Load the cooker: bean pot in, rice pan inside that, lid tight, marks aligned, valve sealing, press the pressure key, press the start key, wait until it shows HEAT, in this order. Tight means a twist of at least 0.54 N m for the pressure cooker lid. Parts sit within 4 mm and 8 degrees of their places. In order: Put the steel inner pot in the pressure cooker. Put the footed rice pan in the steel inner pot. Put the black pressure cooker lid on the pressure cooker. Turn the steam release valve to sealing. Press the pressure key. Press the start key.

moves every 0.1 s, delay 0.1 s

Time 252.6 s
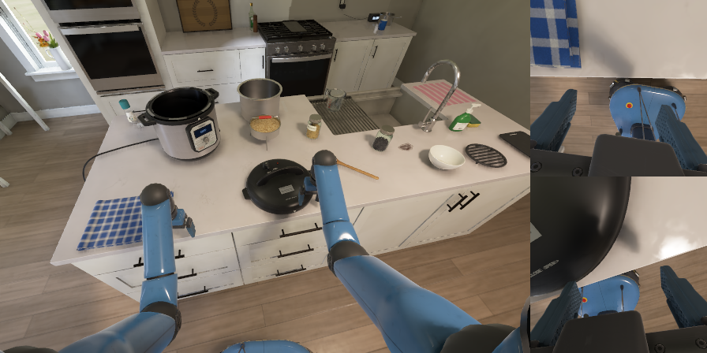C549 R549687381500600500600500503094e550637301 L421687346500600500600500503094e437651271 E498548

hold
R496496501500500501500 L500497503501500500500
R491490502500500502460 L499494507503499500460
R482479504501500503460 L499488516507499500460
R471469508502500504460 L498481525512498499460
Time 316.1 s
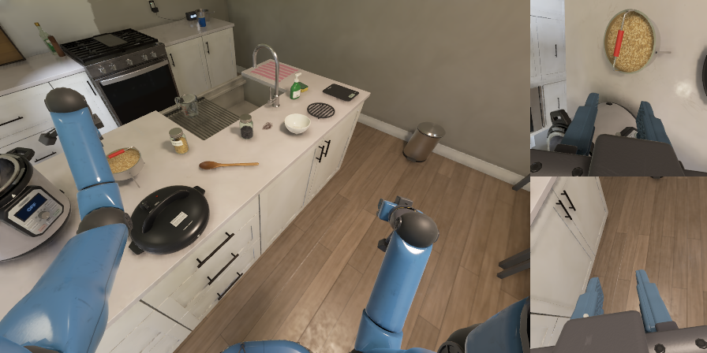C549 R597645348530565570592500460041e554656249 L356618398459581542556559442046e410612311 E498548

B516514499
B522519499
B527522499
B530525499
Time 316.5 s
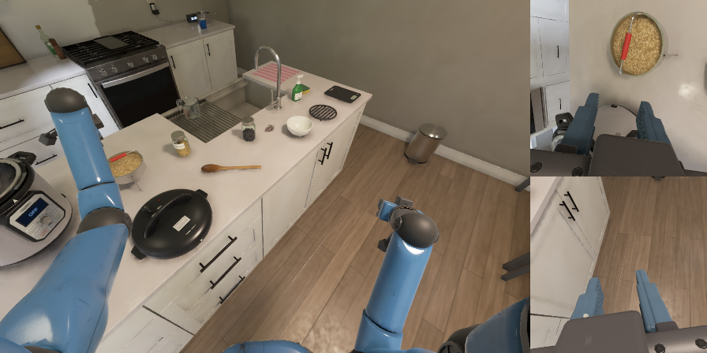C548 R596645348530564570592501460041e553657251 L356617398459581542556559442046e409612313 E498548

B530525498
B527523498
B523519499
B518515499
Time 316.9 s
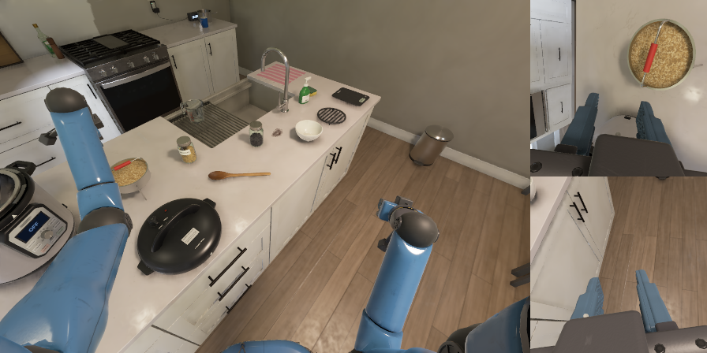C549 R597645348530565570592500460041e555656248 L356619397459581542557558442046e411612310 E498548

B511510499
hold
hold
hold
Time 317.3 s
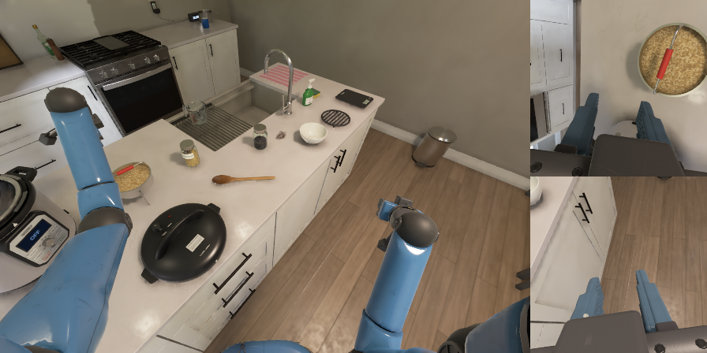C549 R597645348530565570592500460041e555656248 L356619397459581542557558442046e411612311 E498548

hold
hold
hold
hold
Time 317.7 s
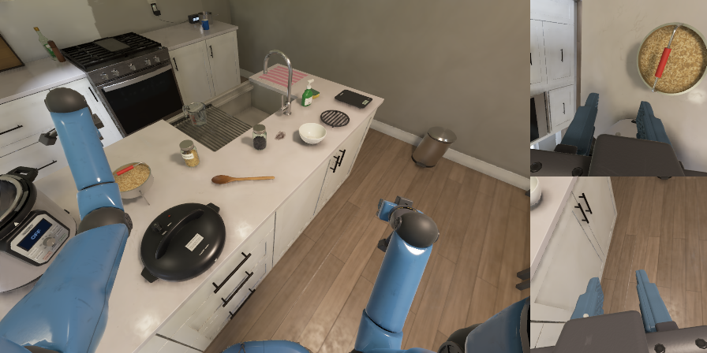C549 R597645348530565570592500460041e553657250 L356618398459581542556559442046e409612312 E498548

hold
hold
L501499499
L501506501
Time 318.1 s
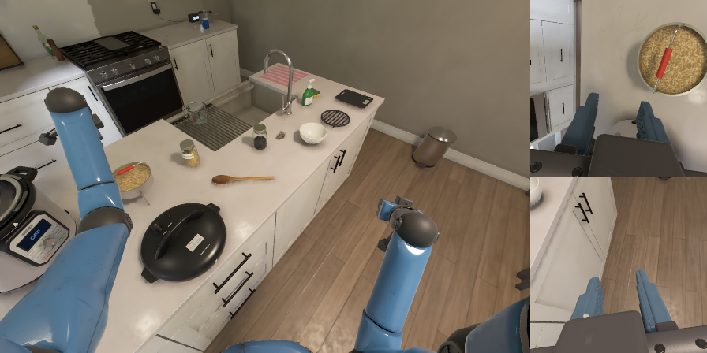C549 R597645348530565570592500460041e554656249 L356618398459581542556559442046e410612311 E498548

L500516504499500500500
L499530508498501500500
L499541512498501500500
L500547513499501500500
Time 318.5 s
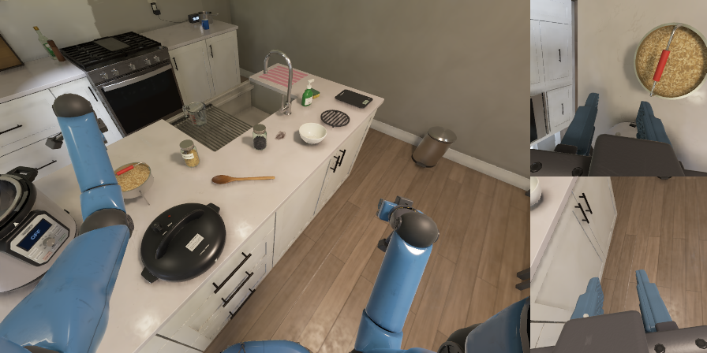C549 R597645348530565570592500460041e554656249 L356625400459581541556558441046e411614311 E498548

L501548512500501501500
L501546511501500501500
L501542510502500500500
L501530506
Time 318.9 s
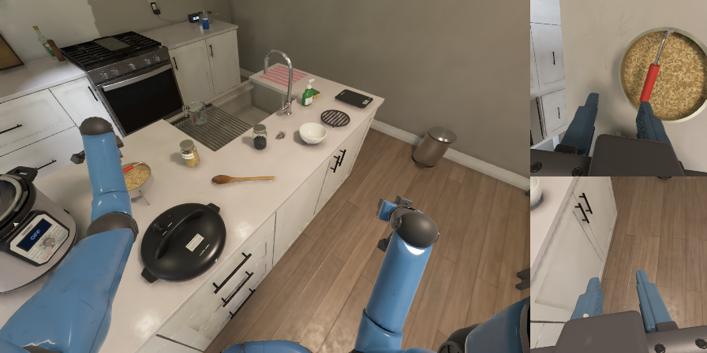C549 R597645348530565570592500460041e554656249 L356646405459582541555558440046e413616310 E498548

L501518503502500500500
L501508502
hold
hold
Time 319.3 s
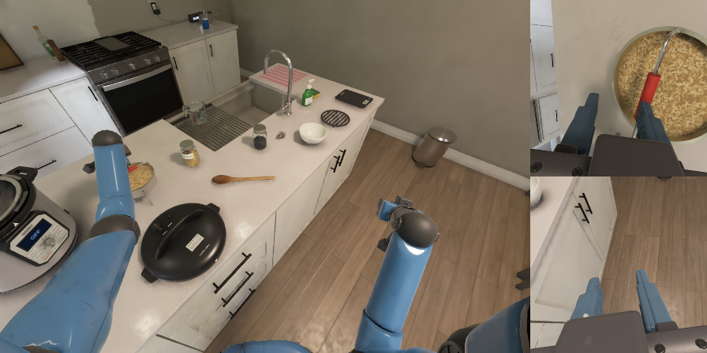C549 R597645348530565570592500460041e554656249 L357656407459581543555559441046e413617310 E498548

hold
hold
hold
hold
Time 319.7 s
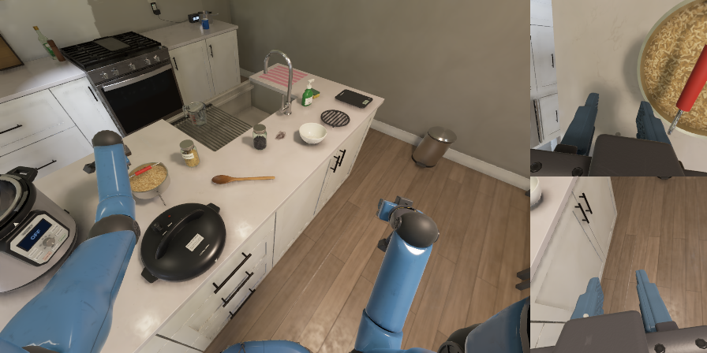C549 R597645348530565570592500460041e554656249 L357656407459581543555559441046e413617310 E498548

L505499499
L512499499500501500500
L523500499500502500500
L531500499500503500500
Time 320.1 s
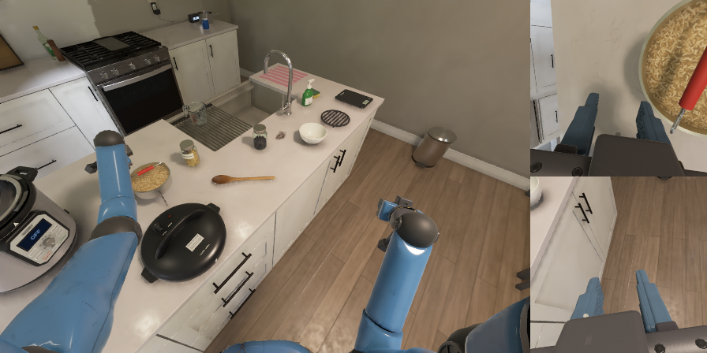C549 R597645348530565570592500460041e554656249 L359655407460581543555559441046e415619309 E498548

L535500499500503500500
L534500499500503500500
L525500499500503500500
L515500499
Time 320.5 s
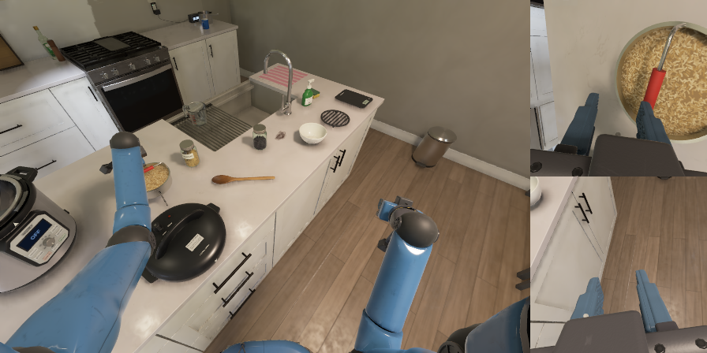C549 R597645348530565570592500460041e554656249 L374656407462581545552559439046e421625306 E498548

L507500500
L502500500
hold
hold
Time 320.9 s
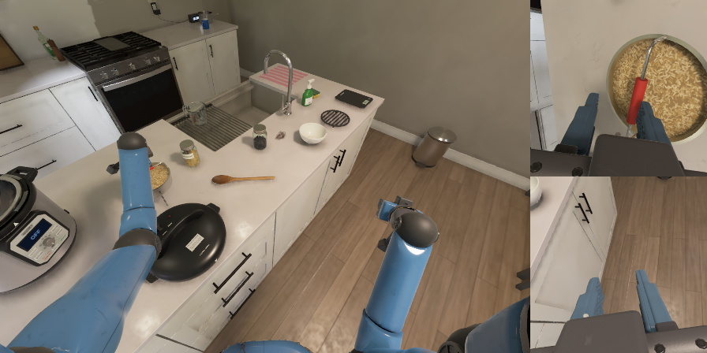C549 R597645348530565570592500460041e554656249 L378656406462581545551559438046e424627306 E498548

L499503500
L499507500500499500500
L499512500500498500500
L499516501500498500500
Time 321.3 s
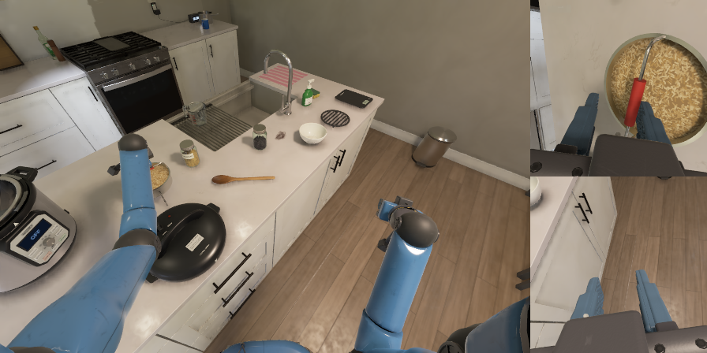C549 R597645348530565570592500460041e554656249 L378658407462581545552559438046e423627306 E498548

L499518501500498500500
L499516500
L500512499
L500507499
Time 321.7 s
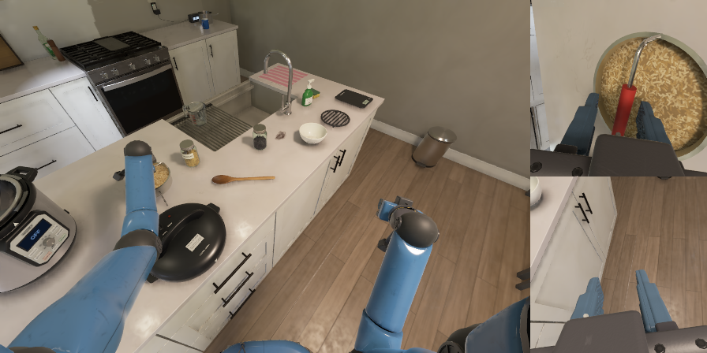C549 R597645348530565570592500460041e554656249 L377665407461581544553559439046e424627305 E498548

hold
L500500500
L500500500500500500460
L500500500500500500460
L500500500500500500460
hold
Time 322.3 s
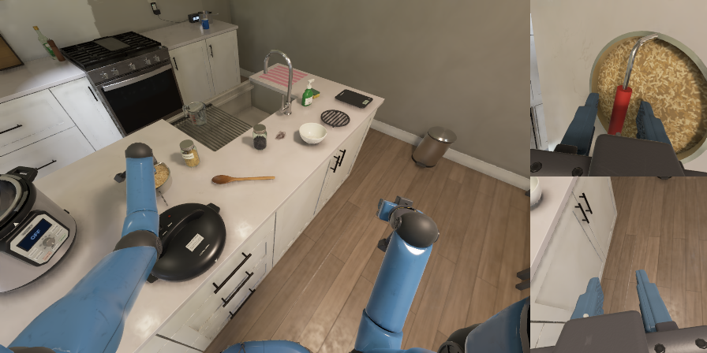C549 R597645348530565570592500460041e554656249 L377667407461581544553559440046e424627305 E498548

L500500499500500500466
hold
hold
hold
hold
